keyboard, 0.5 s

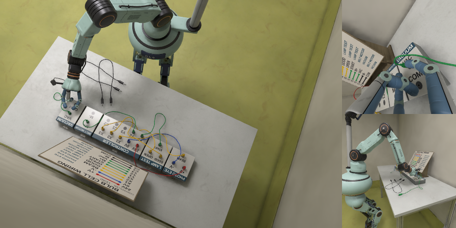R -368 1426 473, -16 49 -86, 11 87 47, 34, tips 0 29 102, 20 12 146, -20 11 146. Base. Camera 1531, 11 95 30, 99 -11 0

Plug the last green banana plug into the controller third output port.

> d6 r19 w69 i14 l5
